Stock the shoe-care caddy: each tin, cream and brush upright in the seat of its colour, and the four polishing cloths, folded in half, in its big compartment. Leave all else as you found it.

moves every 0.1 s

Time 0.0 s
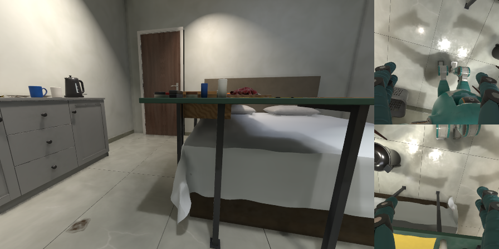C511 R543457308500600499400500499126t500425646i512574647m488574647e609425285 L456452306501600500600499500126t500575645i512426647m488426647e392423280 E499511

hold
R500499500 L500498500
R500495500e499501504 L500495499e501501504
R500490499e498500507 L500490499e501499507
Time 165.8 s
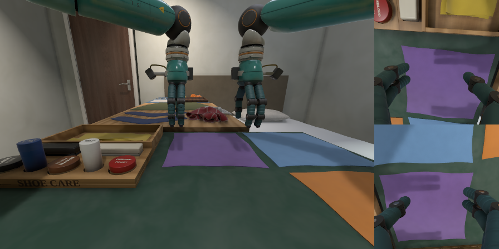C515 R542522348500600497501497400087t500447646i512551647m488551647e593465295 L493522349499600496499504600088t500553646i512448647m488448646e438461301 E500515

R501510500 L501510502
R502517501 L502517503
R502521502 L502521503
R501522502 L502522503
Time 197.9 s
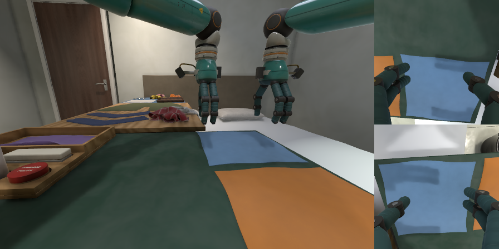C514 R561520355500600497508497400088t500447645i512552647m488552647e600464293 L514520353500600497492503600088t500553646i512448647m488448647e462460300 E500515

R516502501 L513502501500499500500
R512501501 L510501501
R509500501499499500500 L507500500
L504500500
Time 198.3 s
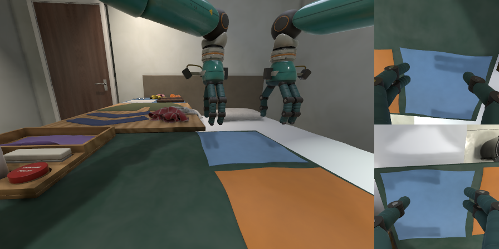C514 R570524357500600496510496401088t500447645i512552647m488552647e606468294 L521524355500600497491504600088t500553646i512448647m488448647e473465300 E500515

R501500500
hold
hold
R500505500 L500504500
R501509500 L501508501
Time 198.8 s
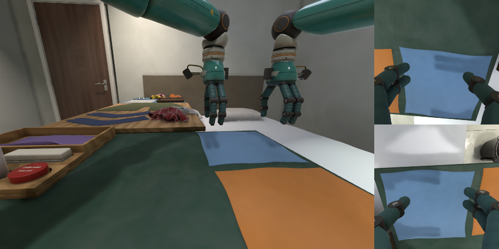C514 R570525357500600496510496401088t500447645i512552647m488552647e606468294 L521525355500600497491503600088t500553646i512448647m488448647e473466300 E500515

R501514500 L503514501
R502517499 L504518501
R502521499 L504521500
R502522499 L504522501
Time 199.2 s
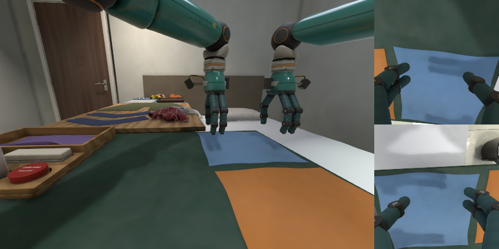C514 R571532357500600496510496401088t500447645i512552647m488552647e607472294 L523532355500600496491504600088t500553646i512448647m488448647e476470299 E500515

R502520500 L504520501
R502518500 L504518500
R501514500 L502515501
R500512499 L501512501
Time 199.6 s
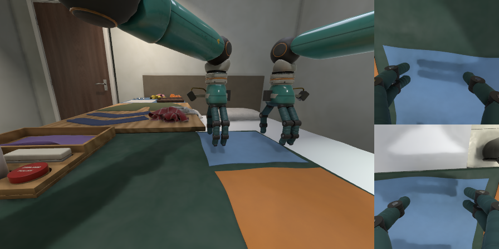C514 R571540357500600496510496401088t500447645i512552647m488552647e607476293 L524540356500600497491503600088t500553646i512448647m488448647e482475296 E500515

R500511500 L500511500
R500511500 L500511500
R500508500 L500509500
R500506500e500499500 L501506500e511505494
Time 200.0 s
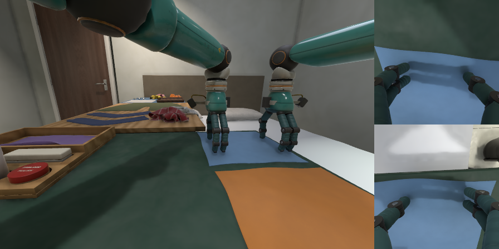C514 R572544357500600496510496401088t500447645i512552647m488552647e607478293 L524544355500600497491503600088t500553646i512448647m488448647e484478295 E500515

R500505500 L500504500
R500504500 L500504499
R500503500
hold
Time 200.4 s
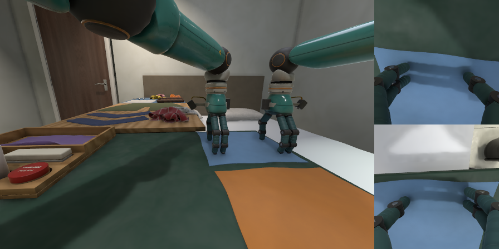C514 R571545357500600497510497401088t500447645i512552647m488552647e606478294 L524545356500600497491503600088t500553645i512448647m488448647e485478294 E500515

L500503500
Lt500501500
hold
Lt500492500i500509499m500509500
